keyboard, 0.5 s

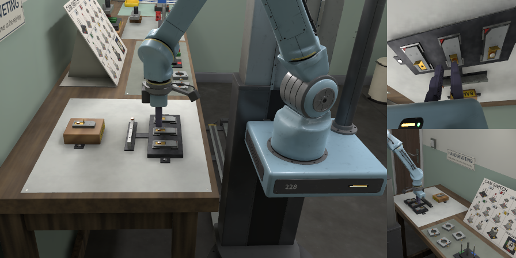R -70 467 896, 1 100 0, 7 0 -100, 16. Camera 510, 2 48 88, 100 -5 0

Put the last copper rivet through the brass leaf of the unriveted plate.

> a62 r10 w25
